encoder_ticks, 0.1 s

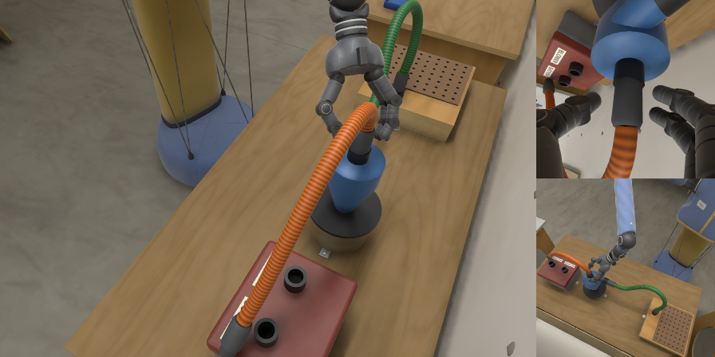R joints 115 25 -126 91 -69 -22 94, 1011 -268 343, 60 -37 -71, 51 86 -1, 62, tips 0 -42 176, 15 43 178, -15 42 178. Torso joints 706. Base. Camera 1300 -775 904, -45 42 -79, 67 74 1
3361,2331,612,3079,1267,1794,3117,62,0,-42,176,15,43,178,-15,42,178,706,0,0,2048

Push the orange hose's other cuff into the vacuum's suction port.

3361,2330,611,3080,1267,1793,3118,76,0,-49,176,15,49,178,-15,48,178,706,0,0,2048
